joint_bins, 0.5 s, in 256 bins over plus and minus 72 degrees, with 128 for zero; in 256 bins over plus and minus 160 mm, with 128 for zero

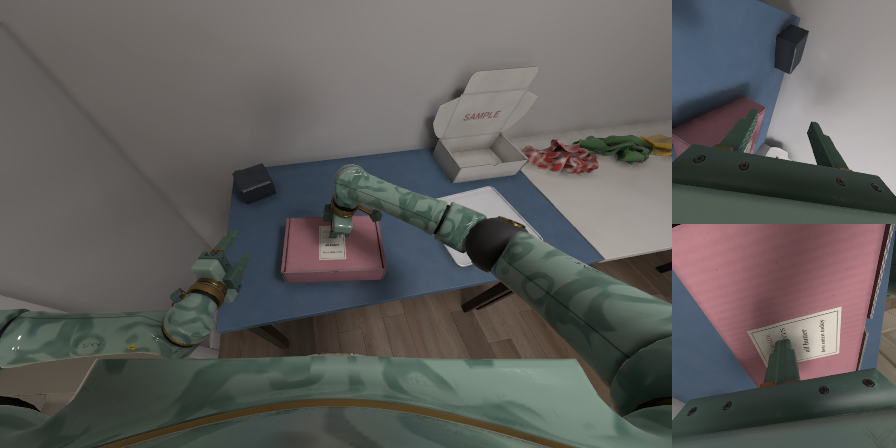R joints 56 10 -73 74 86 -93 -5, 466 7 94, 0 20 -98, -100 -2 -1, 0. L joints 39 64 -100 129 -27 -81 52, 381 240 165, 95 -12 -30, 32 11 94, 70. Torso joints 426. Base. Head 0 55. Camera 111 0 653, 57 0 -82, 0 -100 0

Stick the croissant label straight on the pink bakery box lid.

126 133 126 143 128 124 139 1 128 128 128 128 128 128 128 161 128 128 128 128 128 128
